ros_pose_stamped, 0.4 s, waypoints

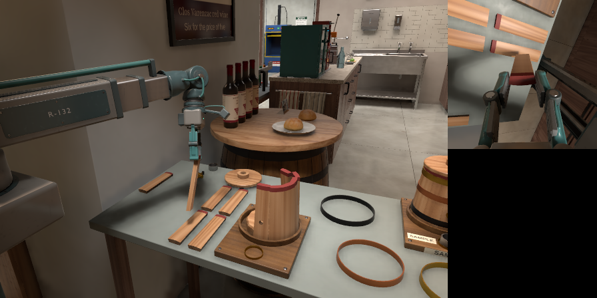R 498 -264 213, -33 -17 -93, -87 -31 37, 35. Base. Camera -225 -718 557, 84 42 -36, 44 -90 -2
pose: {position: {x: 0.4979, y: -0.2637, z: 0.2126}, orientation: {x: 0.806, y: -0.561, z: -0.088, w: 0.169}}
gripper: {position: 0.0352}
base: {forward: 0.0000, left: 0.0000, turn_left: 0.000}

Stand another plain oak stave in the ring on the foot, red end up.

pose: {position: {x: 0.5449, y: -0.3530, z: 0.2180}, orientation: {x: 0.503, y: -0.840, z: -0.023, w: 0.202}}
gripper: {position: 0.0263}
base: {forward: 0.0000, left: 0.0004, turn_left: 0.000}
